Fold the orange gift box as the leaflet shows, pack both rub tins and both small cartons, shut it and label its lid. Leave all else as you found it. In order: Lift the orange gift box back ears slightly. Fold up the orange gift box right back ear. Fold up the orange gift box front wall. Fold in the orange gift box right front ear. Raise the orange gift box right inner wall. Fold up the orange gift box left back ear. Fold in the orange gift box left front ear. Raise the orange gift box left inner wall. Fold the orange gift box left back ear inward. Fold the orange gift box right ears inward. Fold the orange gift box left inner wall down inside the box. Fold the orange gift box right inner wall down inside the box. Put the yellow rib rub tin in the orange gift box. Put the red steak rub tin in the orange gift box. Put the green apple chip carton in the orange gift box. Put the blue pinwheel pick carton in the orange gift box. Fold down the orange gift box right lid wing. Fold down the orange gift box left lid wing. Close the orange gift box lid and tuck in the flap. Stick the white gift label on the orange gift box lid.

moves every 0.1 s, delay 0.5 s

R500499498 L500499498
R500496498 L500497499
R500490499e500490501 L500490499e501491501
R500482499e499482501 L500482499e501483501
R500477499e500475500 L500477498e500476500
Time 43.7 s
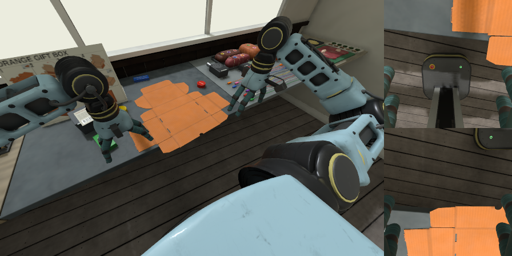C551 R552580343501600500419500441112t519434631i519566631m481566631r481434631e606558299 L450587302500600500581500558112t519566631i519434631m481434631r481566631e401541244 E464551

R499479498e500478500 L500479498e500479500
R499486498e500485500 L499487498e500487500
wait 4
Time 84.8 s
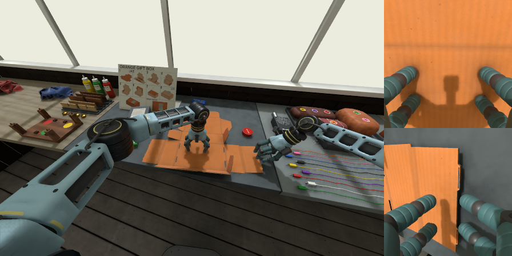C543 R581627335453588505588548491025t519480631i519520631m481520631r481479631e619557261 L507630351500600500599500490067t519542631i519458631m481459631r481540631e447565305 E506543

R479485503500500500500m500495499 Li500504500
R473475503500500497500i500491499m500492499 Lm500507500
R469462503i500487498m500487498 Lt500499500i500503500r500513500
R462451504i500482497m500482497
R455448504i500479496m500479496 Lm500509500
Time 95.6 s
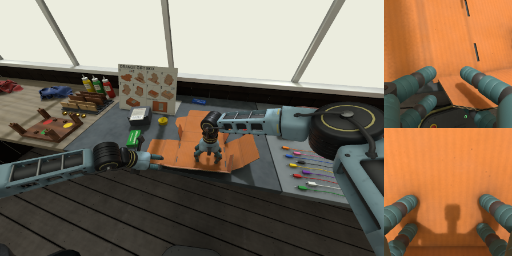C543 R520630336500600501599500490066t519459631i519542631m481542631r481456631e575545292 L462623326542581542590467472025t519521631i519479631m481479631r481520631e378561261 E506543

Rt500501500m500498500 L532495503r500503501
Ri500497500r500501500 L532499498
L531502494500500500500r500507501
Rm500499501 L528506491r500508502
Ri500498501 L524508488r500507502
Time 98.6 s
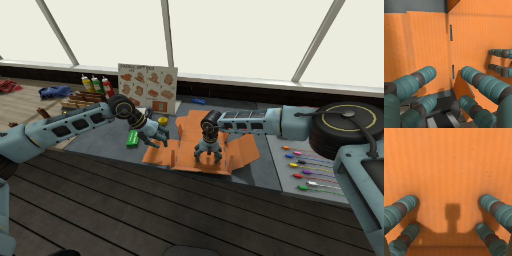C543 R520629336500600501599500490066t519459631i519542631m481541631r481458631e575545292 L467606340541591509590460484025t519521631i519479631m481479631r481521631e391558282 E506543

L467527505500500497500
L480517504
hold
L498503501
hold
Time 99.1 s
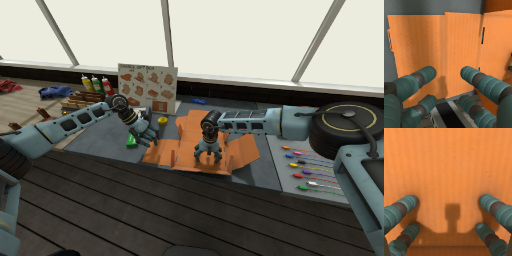C543 R520629336500600501599500490066t519459631i519542631m481541631r481458631e575545292 L453616347544589495589455490025t519521631i519479631m481479631r481521631e392562283 E506543

hold
L501500500
L501504500
L502510499499500501500
L503515499
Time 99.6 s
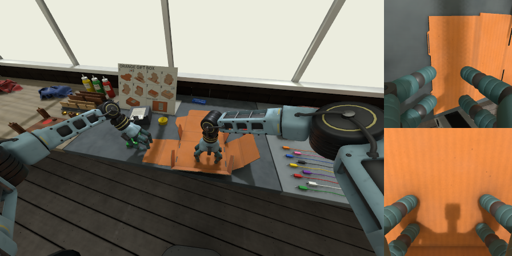C543 R520629336500600501599500490066t519459631i519542631m481541631r481458631e575545292 L444623348547588495588453490025t519521631i519479631m481479631r481521631e391564281 E506543

L504514499
L505510499
L507507499
L510504499
L513503499500500499500
L514502499500500497500
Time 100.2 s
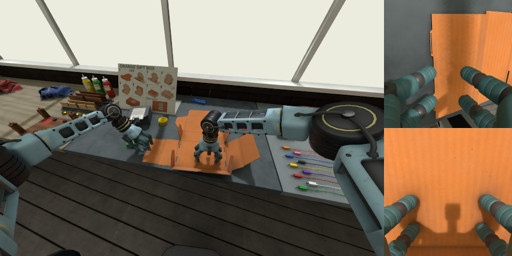C543 R520629336500600501599500490066t519459631i519542631m481541631r481458631e575545292 L444627348546588494588453490025t519521631i519479631m481479631r481521631e391565281 E506543

L513502499499500495500m500502500
L510501499499500493500i500502499m500505500
L508500500499500491500m500508500
L507498500499500490500i500505499m500510500
L507496500499500489500i500507499m500512499
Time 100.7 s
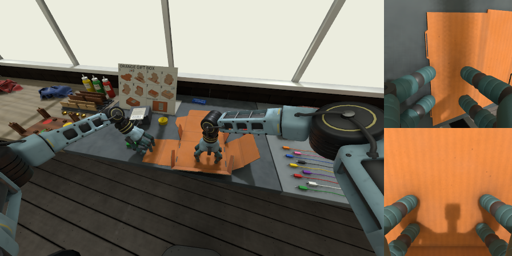C543 R520630336500600501599500490066t519460631i519542631m481541631r481458631e575545292 L447628348546588495588453490027t519521631i519478632m481476631r481521631e392566282 E506543

L507494500499500489500i500508498m500514498
L507492500499499490500i500511498m500517498
R503512498 L509489499499500491500i500513497m500520497
L510487499500500493500i500514497m500522496
L511487499500500495500i500508498m500526495e499495500
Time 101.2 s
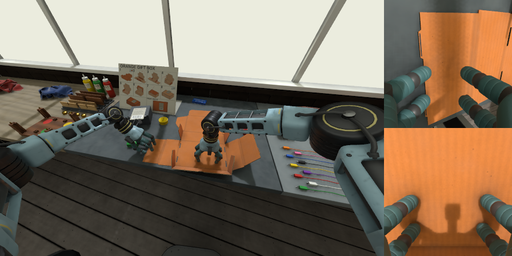C543 R520629336500600501599500490066t519460631i519543631m481542631r481459631e576545292 L448626348554584494583445491032t519521631i519473632m481470632r481521631e392567281 E506543

L512487499500499496500i500499500m500530493
L515487499i500496501m500533492
L517488499500499499500i500496501m500535490
L507492500500499503500m500537489
L485501503501499509500m500536488
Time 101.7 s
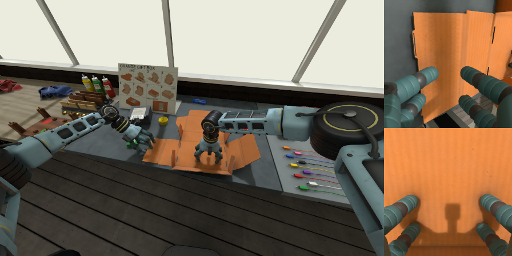C543 R520629336500600501599500490066t519460631i519543631m481541631r481459631e576545292 L449623347561579493578439491021t519521631i519483630m481465634r481521631e392567280 E506543

L473507504501499510500m500530488
L475507504501499508500m500517492
Lm500491504
Lm500479509
Lm500479508
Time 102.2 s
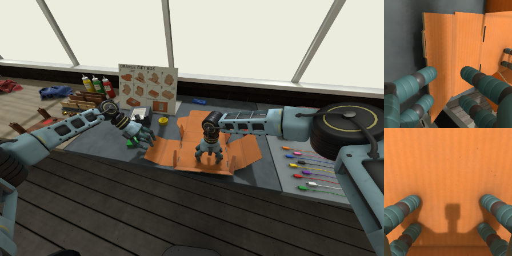C543 R520630336500600501599500489064t519462631i519543631m481543631r481460631e576545292 L449618348558581493581442491025t519521631i519480631m481488628r481521631e391565281 E506543

Lm500486504
Lm500493502
hold
L500501500
hold
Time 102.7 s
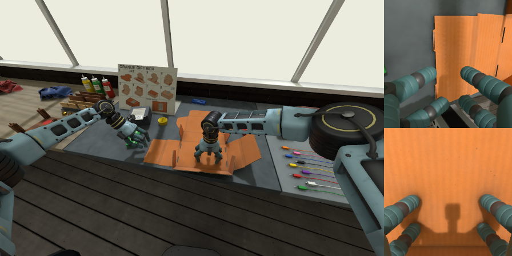C543 R520630336500600501599500489064t519462631i519542631m481542631r481459631e575545292 L442620348552585494585447491025t519521631i519480631m481487629r481521631e389564280 E506543

hold
L508514499500500503500
L515526499501501506500
L517528499501501506500
L513520500
L509511500500500502500
L508507499
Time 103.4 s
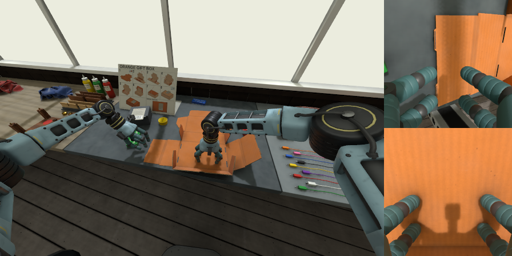C543 R520630336500600501599500489064t519462631i519543631m481543631r481460631e575545292 L442621348552585494585448491025t519521631i519480631m481480631r481521631e389564280 E506543

L512504499500500500500
L515502499500500498500
L514502499500500496500
L512502499499500494500
L509502499499500492500m500505500
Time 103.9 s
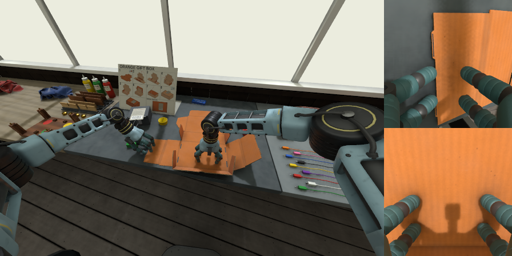C543 R520630336500600501599500489064t519462631i519543631m481543631r481460631e575545292 L446629348547588494588453490025t519521631i519480631m481480631r481521631e391566282 E506543

L508500499499500490500i500504500m500507500
L507498499499500489500i500506500m500509499
L507496500498500489500i500507500m500511499
L507494500498500490500i500509499m500514498
L508491500498500491500i500512498m500516498
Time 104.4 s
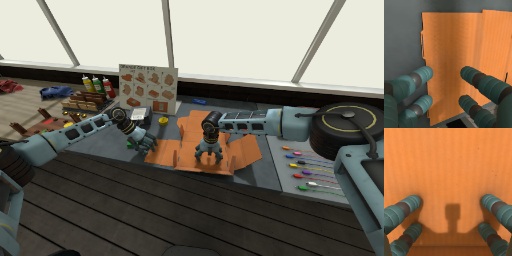C543 R521630336500600501599500489064t519463631i519544631m481544631r481461631e576545292 L450628348550587494586450490030t519521631i519475631m481473631r481521631e393567283 E506543

L509489499499500492500i500514497m500519496
L511488499499500493500i500516497m500521496
L513488499i500517496m500522495
L515488498i500518496m500524494
L518488498500500498500i500519495m500524493
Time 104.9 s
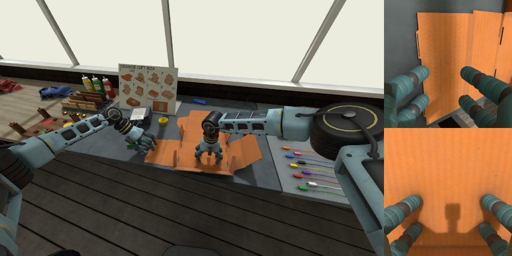C543 R521630336500600501599500489064t519463631i519544631m481544631r481461631e576545292 L450625348559580493580441491033t519521631i519472633m481469633r481521631e392568281 E506543

L516491498500500500500i500519495m500524493
L498498500500501505500m500522493
L478507502500501510500i500513497
L474509503500501510500i500504501m500509497
L479505502i500498502m500504499
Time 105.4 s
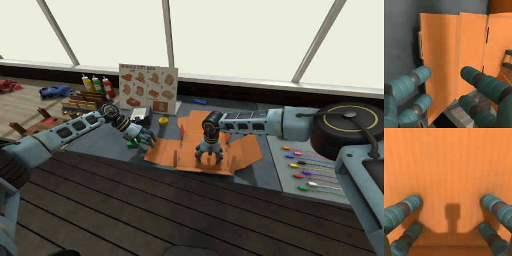C543 R521630336500600501599500489064t519464631i519544631m481544631r481461631e577545292 L450620348562578493578438492030t519521631i519475632m481474632r481521631e392567281 E506543

Li500491503m500495502
Li500489503m500487504
Li500490502m500486504
Li500493502m500489503
L503508501500500502500
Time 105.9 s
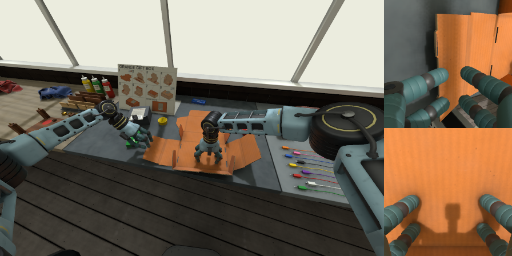C543 R520630336500600501599500490064t519461631i519542631m481542631r481459631e575545292 L444620348554584494584446491012t519521631i519492627m481495626r481521631e390565280 E506543

L508522501500499506500
L511529501501499508500
L512524501501500507500
L511513500501500502500e504500505
L511505500500500496500
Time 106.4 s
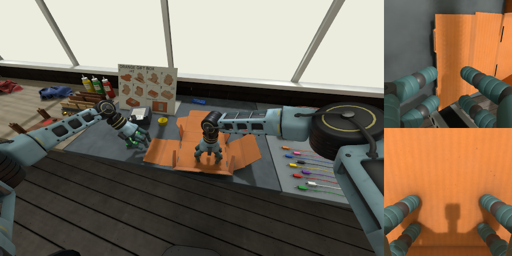C543 R520630336500600501599500489064t519462631i519543631m481542631r481460631e575545292 L443620348553585494584447490024t519521631i519480631m481482630r481521631e390565280 E506543

L510499500499500493500
L510494500499500492500
L512489499
L515484499500500501500
L520474498500500504500
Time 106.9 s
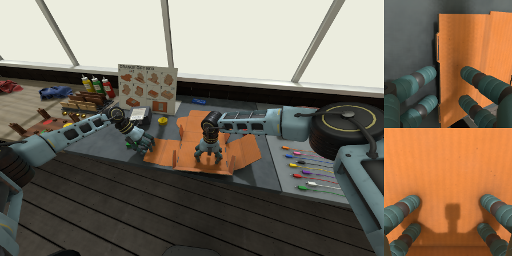C543 R520630336500600501599500489064t519462631i519543631m481543631r481460631e575545292 L447629348547588495587452490025t519521631i519479631m481480631r481521631e392566282 E506543

L523460499
L528450498
L534446497
L542449496500500499500i500501499
L550455495
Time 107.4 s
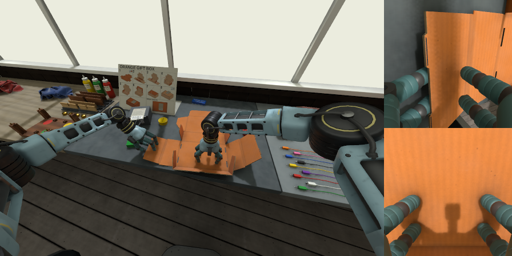C543 R520630336500600501599500489064t519462631i519543631m481543631r481460631e575545292 L452625348552585494585448491026t519521631i519479631m481479631r481521631e392566282 E506543

L556463494500500496500i500502499m500502500
L561473494499500494500
L563484494499500492500e523497519
L563494494499500491500
L553501495499500492500
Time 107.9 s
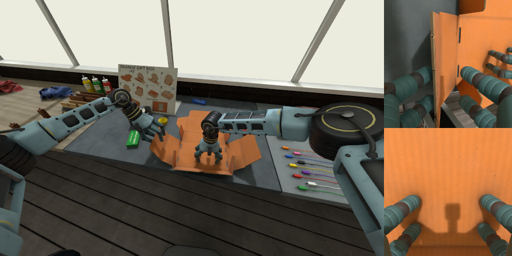C543 R520630336500600501599500489064t519462631i519543631m481543631r481460631e575545292 L467604346550586495586450491026t519521631i519478631m481478631r481521631e395560287 E506543

L538502496m500502499
L523494498500500500500i500500501
L514479499501500509500
L510472500501500512500
L506479500501500510500i500501500m500499500
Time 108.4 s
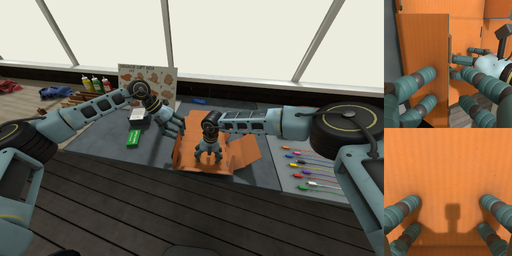C543 R520629336500600501599500489064t519462631i519543631m481543631r481460631e575545292 L491596343558581494581442491025t519521631i519479631m481479631r481521631e405558295 E506543

L503490500
hold
hold
hold
hold
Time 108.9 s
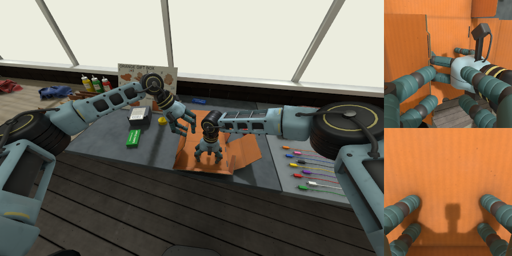C543 R520629336500600501599500489064t519462631i519543631m481543631r481460631e575544292 L498590343552585494585448491026t519521631i519479632m481481631r481521631e410555298 E506543

hold
L498504509502499502500
L495508518504499506500
L491514531507499510500
L489518540509498514500
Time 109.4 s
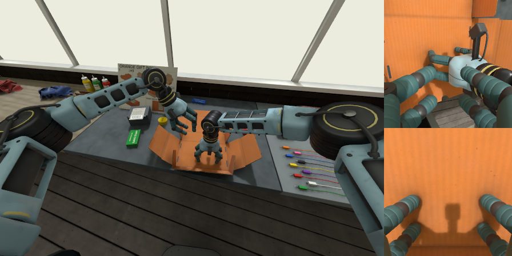C543 R520629336500600501599500489064t519462631i519543631m481542631r481460631e575544292 L498588343550587494586450491025t519521631i519480631m481480631r481521631e412553299 E506543

L487520546510498516500
L486521549511497517500
L485522550512497518500
L485522550512497518500
L485522550512498518500
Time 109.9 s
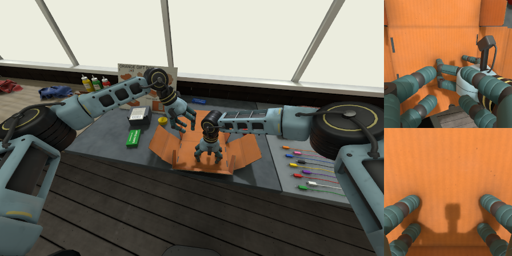C543 R520629336500600501599500489064t519462631i519543631m481542631r481460631e575544292 L496591349544590499589456489025t519521631i519480631m481480631r481521631e414552300 E506543

L486522548512498517500
L488519542511498515500
L490515533509498512500
L494509521506499508500
hold
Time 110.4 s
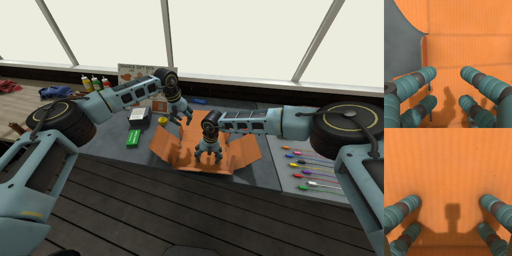C543 R520629335500600501599500489064t519462631i519543631m481542631r481460631e575544292 L490600368521597513597480488025t519521631i519480631m481480631r481521631e426551304 E506543

hold
hold
hold
L500511501t500494499i500506499m500504500r500495500
L501521501
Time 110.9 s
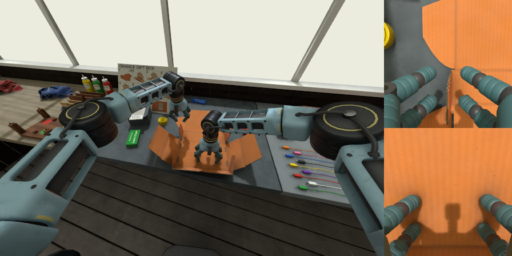C543 R520629335500600501599500489064t519462631i519543631m481542631r481460631e574544292 L485606383503597525599499489025t519521631i519480631m481480631r481521631e441552306 E506543

L502529501t500495500m500504500r500495500
L502528501t500499499r500497499
L502523501t500495498i500509497m500509497r500491497
L501518500t500499500i500502500m500502500r500497500
L501512500t500496499i500506498m500506498r500494498
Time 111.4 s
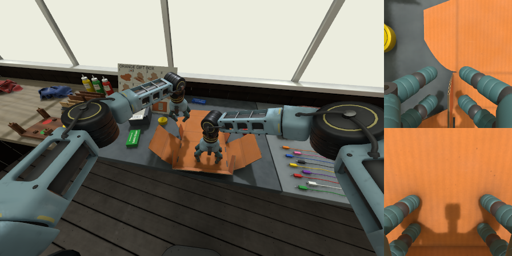C543 R520629335500600501599500489064t519462631i519543631m481542631r481460631e575544292 L485608383503597526599500489020t519518631i519482631m481481631r481519631e441552306 E506543

Lt500502502i500496502m500497502r500504502
Lt500502501
L500501501
hold
Li500499500r500501500
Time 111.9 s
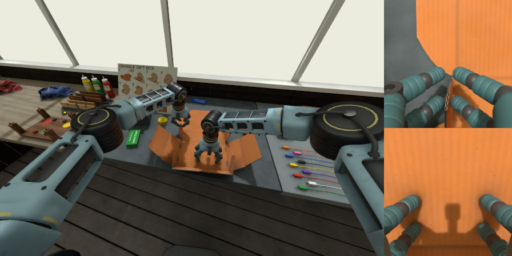C543 R520629335500600501599500489064t519462631i519543631m481542631r481460631e575544292 L486617383503597526599500489008t519513630i519489630m481487630r481511630e442557306 E506543

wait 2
Lt500496500i500504500m500514495r500486495
hold
Lt500497500i500503500m500513494r500487494
Lm500513493r500487493
hold
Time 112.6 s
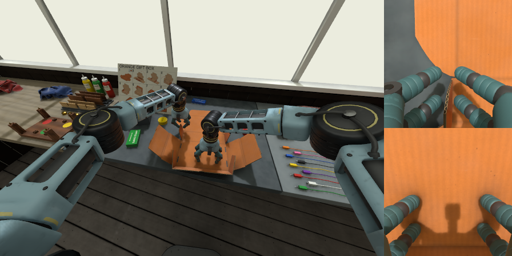C543 R520629335500600501599500489064t519462631i519543631m481542631r481460631e574544292 L486618383503597526599500489013t519515631i519485631m481485631r481515631e443558306 E506543

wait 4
L499498497502500500500
L499495494504500500500
L499491489507500500500
L499489485509500499500
L498487480511500499500
L498487476513500498500
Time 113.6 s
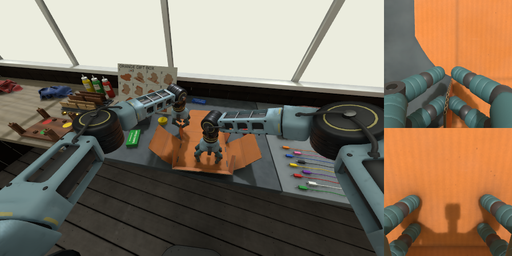C543 R520629335500600501599500489064t519462631i519543631m481542631r481460631e574544292 L486618383503597526599500489006t519511631i519489631m481493629r481507629e442558306 E506543

L497489471514500498500
L497491468515500498500
L497495466515500498500e468490489
L498499466515500498500e472494489
L498504467515500498500
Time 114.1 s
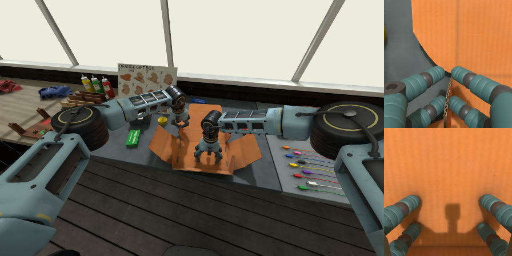C543 R520629335500600501599500490064t519462631i519543631m481542631r481460631e575544292 L486614378504593538599501489006t519511631i519489631m481493629r481507629e428554304 E506543

L498507468514500498500
L498510472513500498500
L499512475512500499500
L499512480511500499500
L499512484509500499500
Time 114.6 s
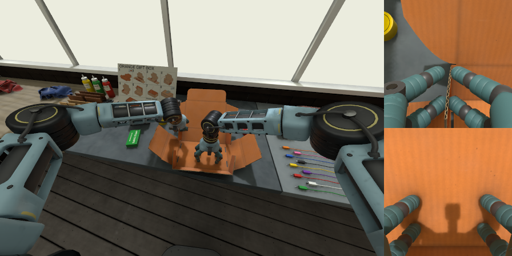C543 R520630335500600501599500490064t519462631i519543631m481542631r481460631e575544292 L485611368506583556599500489006t519511631i519489631m481493629r481507629e416551301 E506543

L499509489506500500500
L500507493504500500500
hold
hold
hold
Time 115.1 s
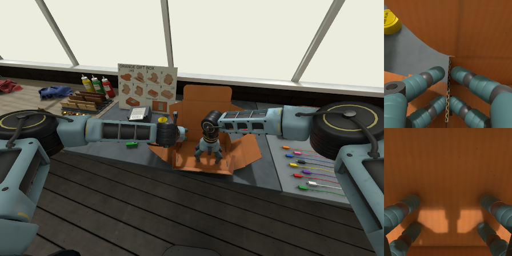C543 R520629336500600501599500490064t519462631i519543631m481542631r481460631e575544292 L485613357508570571599500489006t519511631i519489631m481493629r481507628e410553298 E506543

hold
R500501499t500506500i500486500m500486500r500509500
R501488499500501499500t500516498i500472496m500472496r500523497
R504467498505501499500t500525494i500459489m500459489r500537490
R510446496513501499500t500528491i500460484m500460484r500539485
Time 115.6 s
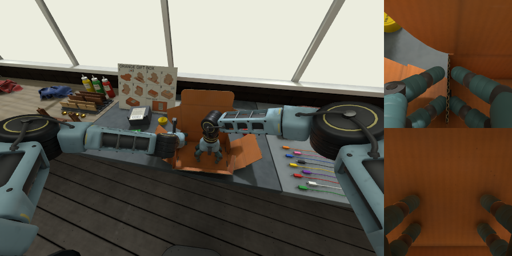C543 R520629336500600501599500490064t519462631i519543631m481542631r481460631e575544292 L485615354509565576599500489006t519511631i519489631m481493629r481507628e409556298 E506543

R519439491518500498500t500522492i500471487m500471487r500529487
R527444488519500498500t500490505i500518508m500518508r500484507
R524463490514500498500t500487507r500483508
Rt500487505
hold
L499502500
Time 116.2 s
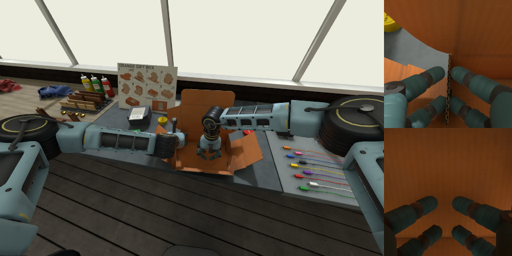C543 R522619334501600508599500489000t519490624i519502621m481504622r481493623e581534287 L485615353509565575599500489006t519511631i519489631m481493629r481507628e409555296 E506543

hold
L500500499500500500500
hold
hold
hold
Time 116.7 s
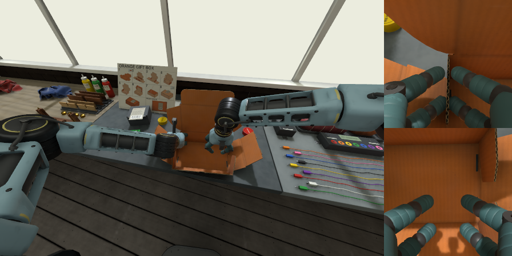C543 R528607332503597523599500489030t519476631i519523631m481522631r481477631e587527281 L485615353509565575599500489006t519511631i519489631m481493629r481507628e409555297 E506543

hold
R515495493505500500500
R530491487510500499500
R542487482514500499500 L500500499
R544487481514500499500
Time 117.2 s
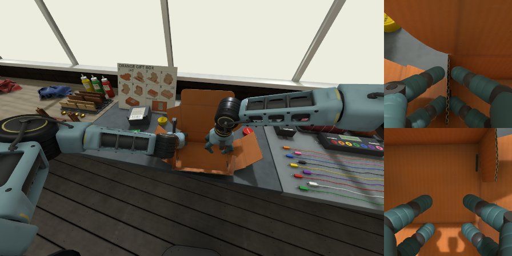C543 R528607332503597523599500489032t519476631i519524631m481523631r481477631e587527281 L485615353509565575599499489006t519511631i519489631m481493629r481507628e409555296 E506543

R531491485510500499500
R517495492
hold
hold
hold
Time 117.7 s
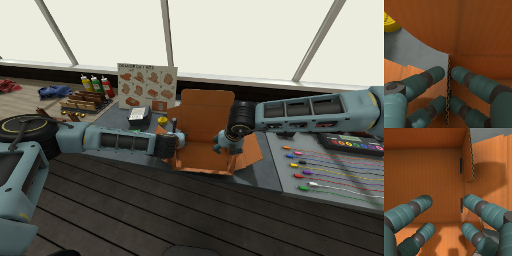C543 R537604328503594533599500489032t519476631i519524631m481524631r481477631e595525276 L485615353509565575599499489006t519511631i519489631m481493629r481507628e409555296 E506543

hold
hold
R500500498
R500499497
hold
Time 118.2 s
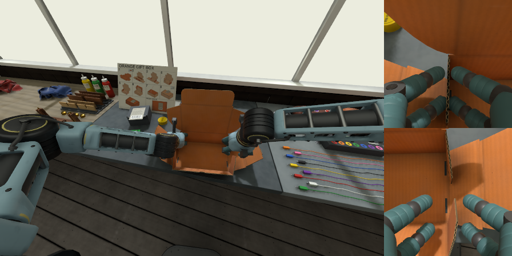C543 R543602326504592539599500489032t519476631i519524631m481524631r481477631e602524269 L485615353509565575599500489006t519511631i519489631m481493629r481507628e409555296 E506543

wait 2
R500509500t500504500i500495500m500495500r500505500
R499518501499500500500
R499523501t500504500r500506500
R499521500t500504500i500495500m500495500r500505500e494505509
R500517499t500504500i500496500
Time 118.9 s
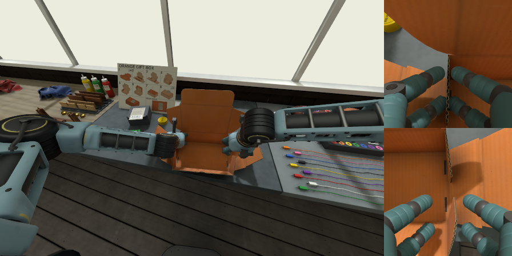C543 R543602326504592539599500489032t519476631i519524631m481524631r481477631e603524269 L485615353509565575599500489006t519511631i519489631m481493629r481507628e409555296 E506543

R500511499t500502500r500504499
R500506499t500507497i500489496m500489496r500512495
Rt500502500i500497499m500497499r500504499
R500501499t500505498i500492497m500492497r500508497
Rt500507498i500490496m500489496r500509496
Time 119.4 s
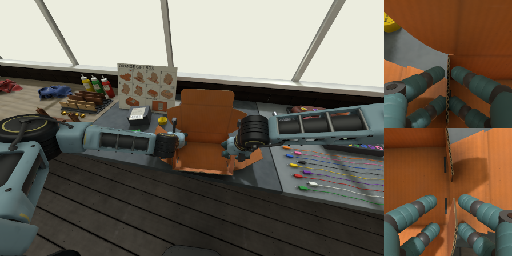C543 R543609326504592538599500489020t519481631i519518631m481518631r481483631e601526271 L485615353509565575599500489006t519511631i519489631m481493629r481507628e409555296 E506543

Rt500498501i500505502m500504502r500494502
Rm500508503r500491503
Rm500509503r500490503
Rt500498501m500504501r500495501
Ri500499501m500499500r500501501
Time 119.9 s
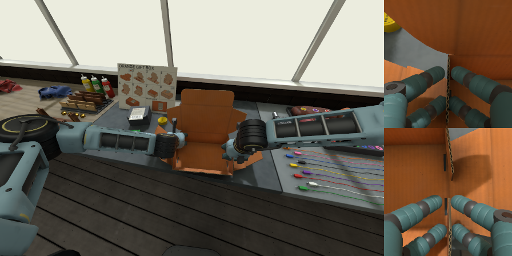C543 R543612326504592538599500489006t519488629i519509628m481510629r481492628e601527272 L485615353509565575599500489006t519511631i519489631m481493629r481507628e409555296 E506543

Rt500515497i500487495m500486495r500514495
hold
Rt500512497i500487494m500487494r500513494
Ri500491496m500487493r500513493
hold
